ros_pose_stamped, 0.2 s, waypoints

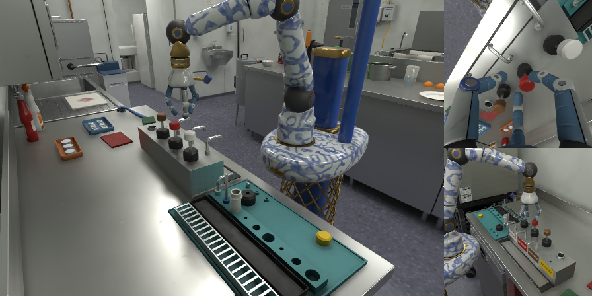R 431 -225 1129, 1 0 -100, 100 3 1, 42, tips 0 -29 146, 25 14 147, -25 15 147. Base. Camera 993 511 1429, -64 -63 -43, -70 72 -1
pose: {position: {x: 0.4315, y: -0.2255, z: 1.1289}, orientation: {x: 0.696, y: 0.718, z: 0.001, w: 0.004}}
gripper: {position: 0.0423}
thumb: {thumb_x: 0.0000, thumb_y: -0.0293, thumb_z: 0.1463}
index: {index_x: 0.0253, index_y: 0.0145, index_z: 0.1465}
middle: {middle_x: -0.0249, middle_y: 0.0146, middle_z: 0.1466}
base: {forward: 0.0000, left: 0.0000, turn_left: 0.000}

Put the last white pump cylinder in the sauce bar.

pose: {position: {x: 0.4328, y: -0.1714, z: 1.1246}, orientation: {x: 0.648, y: 0.762, z: 0.004, w: -0.002}}
gripper: {position: 0.0436}
thumb: {thumb_x: 0.0000, thumb_y: -0.0299, thumb_z: 0.1464}
index: {index_x: 0.0264, index_y: 0.0149, index_z: 0.1468}
middle: {middle_x: -0.0257, middle_y: 0.0152, middle_z: 0.1469}
base: {forward: 0.0000, left: -0.0001, turn_left: 0.000}
